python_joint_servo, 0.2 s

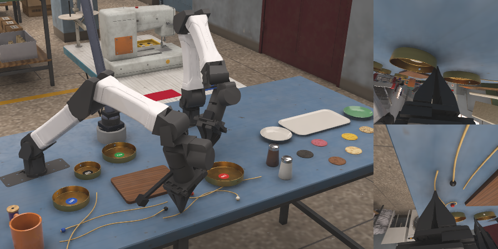R joints 25 50 57 67 70 -72, 494 -76 13, -5 35 -94, -99 -15 0, 0. L joints 15 -12 144 22 59 -44, 301 175 21, 24 -59 -77, 92 40 -2, 2. Camera 1367 -749 782, -71 56 -43, 61 79 1
right.servo_j([0.439, 0.873, 0.988, 1.173, 1.225, -1.260])
right.gripper.move(0.000)
left.servo_j([0.254, -0.215, 2.508, 0.386, 1.034, -0.769])
left.gripper.move(0.002)

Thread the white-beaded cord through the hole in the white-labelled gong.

right.servo_j([0.439, 0.799, 1.093, 1.104, 1.228, -1.270])
left.gripper.move(0.000)
